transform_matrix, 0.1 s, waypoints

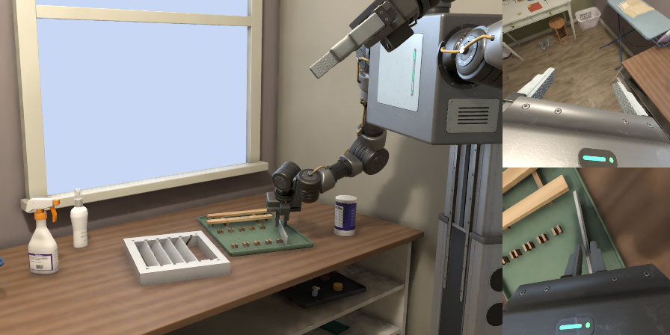R 261 -544 44, -5 -48 -87, -99 11 0, 16. L 474 497 610, 79 7 -61, -9 -97 -23, 110. Base. Camera 742 1266 630, -20 -96 -21, -98 20 1
right matrix: -0.097 -0.994 -0.054 0.261 -0.869 0.111 -0.483 -0.544 0.486 0.000 -0.874 0.044; gripper: 0.016
left matrix: 0.607 -0.087 0.790 0.474 -0.233 -0.970 0.072 0.497 0.760 -0.228 -0.609 0.610; gripper: 0.110
base: 0.000 0.000 0.000

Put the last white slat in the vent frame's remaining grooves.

right matrix: -0.100 -0.994 -0.047 0.261 -0.868 0.110 -0.484 -0.544 0.486 -0.007 -0.874 0.044
